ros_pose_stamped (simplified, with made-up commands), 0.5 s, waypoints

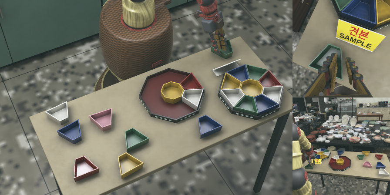R 485 139 850, 30 15 -94, 30 -95 -5, 22. Camera 1572 -971 2439, -51 34 -79, 56 83 -1
pose: {position: {x: 0.4855, y: 0.1391, z: 0.8497}, orientation: {x: -0.974, y: -0.147, z: -0.162, w: 0.051}}
gripper: {position: 0.0220}

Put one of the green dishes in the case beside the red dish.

pose: {position: {x: 0.4906, y: 0.1423, z: 0.8320}, orientation: {x: -0.974, y: -0.147, z: -0.163, w: 0.051}}
